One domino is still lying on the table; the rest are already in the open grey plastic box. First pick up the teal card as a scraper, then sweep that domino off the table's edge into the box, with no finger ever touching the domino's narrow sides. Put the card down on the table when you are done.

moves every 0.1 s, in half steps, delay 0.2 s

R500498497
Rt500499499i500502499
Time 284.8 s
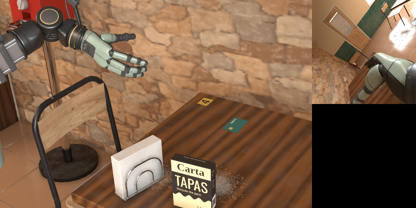C529 R479618542591525533525531408096t515488623i521606624m504606625r487607622e405607537

Rt500492497i500509496m500505498r500503499
Rt499485492i500518490m500514492r500509495
Rt501480487i500521486m500516489r500516490
Rt501484488i500516488m500515488r500517488
Rt499491492i500509490m500509492r500511491
Rt499495495i500505494m500508494r500507494
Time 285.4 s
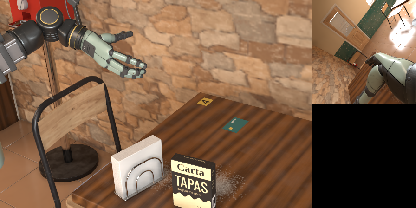C529 R479618542591525533525531408096t515474616i521620617m504618618r487615617e405607537

Rt500498497r500506495
Rm500503498
R504502499497498503500r500502498
R507504502494494505500
R517512509485484514500
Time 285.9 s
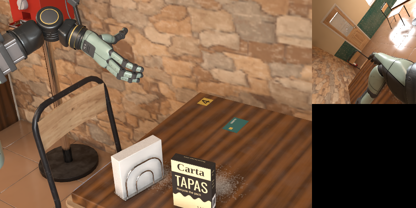C529 R479618542591525533525531408096t515464607i521630607m504630609r487630605e405607537

R528520518474474522500
R539528527464462529500
R548534534458454534500
R554538537455448534500
R555538539454444533500
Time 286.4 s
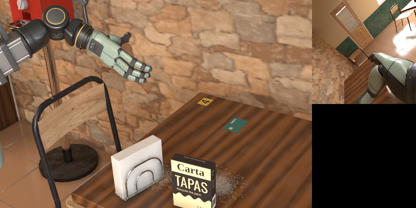C529 R483622545583540540534521408096t515464606i521630607m504630609r487631605e410606537

R555538539455440528500
R555538541458438526500
R555538541460438521500
R554538543460438519500
R554540543461438514500
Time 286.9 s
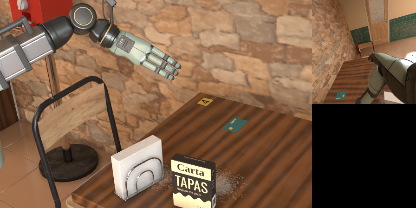C529 R493632555550571549567504426096t515464606i521630607m504630609r487631605e426604537

R554540543464436512500
R554540543466436507500
R552538544469434505500
R552540544469436502500
R552540544472436499500
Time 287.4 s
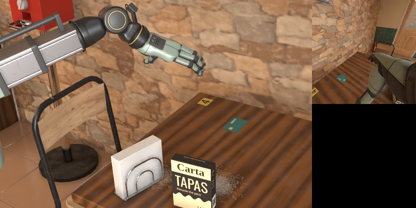C529 R504642565520588542594496465096t515464606i521630607m504630609r487631605e445605540

R552542544473436495500
R551544545476436492500
R550544544478438488500
R548546545479440487500
R547546544481442482500
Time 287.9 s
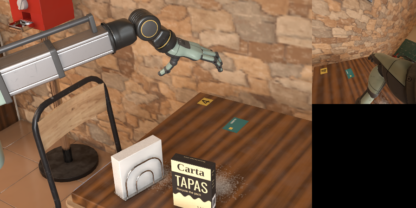C529 R515652575504596527599492514096t515464606i521630607m504630609r487631605e463610544

R547550544482442481500
R547552544484444477500
R547552544484446474500
R545554542485448473500
R544556544485448470500
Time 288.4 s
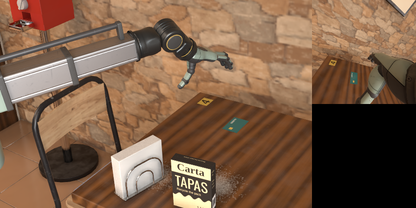C529 R525663585507599514581486556096t515464606i521630607m504630609r487631605e478619549

R544560544487450468500
R544562544487454466500
R544564541488456464500
R544568541488458461500
R543570542487460460500
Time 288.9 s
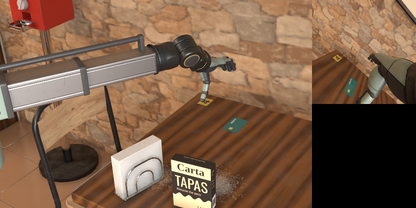C529 R536675595525596510550479584096t515464606i521630607m504630609r487631605e489632555

R543572542487464457500
R541572541489466459500
R540572539487470460500
R536566535487474463500
R530556529488480467500
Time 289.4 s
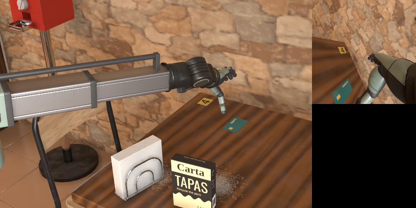C529 R546691605550586512516477596096t515464606i521630607m504630609r487631605e497649561

R525542521492484474500
R517530515494490481500
R511518509498494489500
hold
hold
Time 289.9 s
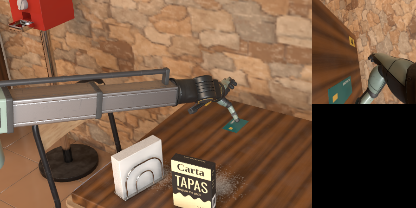C529 R553702611566574515497483599096t515464606i521630607m504630609r487631605e501662566

hold
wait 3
R500494497
hold
hold
hold
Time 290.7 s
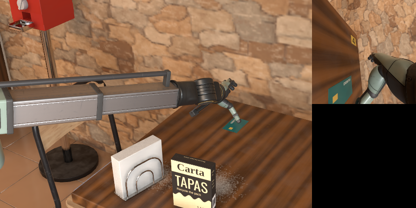C529 R554703612567572515495484599096t515464606i521630607m504630609r487631605e501664566

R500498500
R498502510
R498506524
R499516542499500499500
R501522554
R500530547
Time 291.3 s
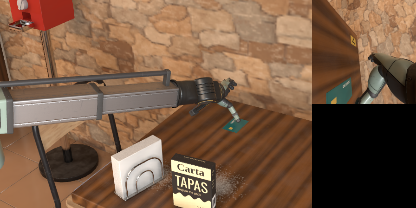C529 R553704615567572515495484599096t515464606i521630607m504630609r487631605e501664568

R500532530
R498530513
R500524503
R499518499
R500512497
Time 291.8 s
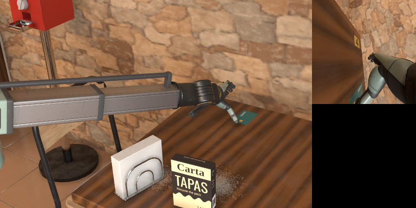C529 R553711622568572514495485599096t515464606i521630607m504630609r487631605e501670576

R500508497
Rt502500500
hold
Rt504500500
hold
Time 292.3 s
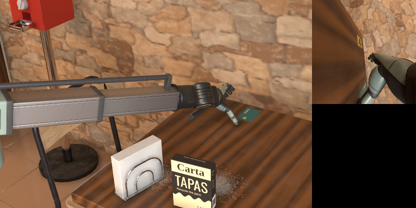C529 R553713622568572514495485599096t512464606i521630607m504630609r487631605e501672576

R503500497t505500501
R502494496
R503486494503502500500t506500501
R502478487501508504500
R504472477500514511500
R503470465497524517500t501500500
R503472456495530521500t498500500
